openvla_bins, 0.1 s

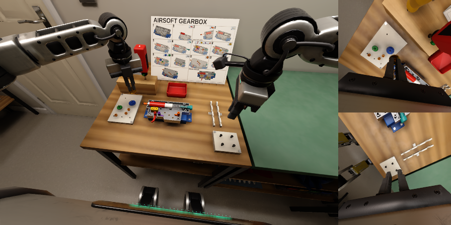R 193 -1 365, 0 62 79, 37 -73 57, 18. L -156 -105 497, -1 61 79, 92 -31 25, 6. Base. Head 6 52. Camera 438, 0 -62 -79

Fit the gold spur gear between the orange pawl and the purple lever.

128 128 128 128 128 128 41 148 137 121 128 128 128 0 128 128 128 128 128
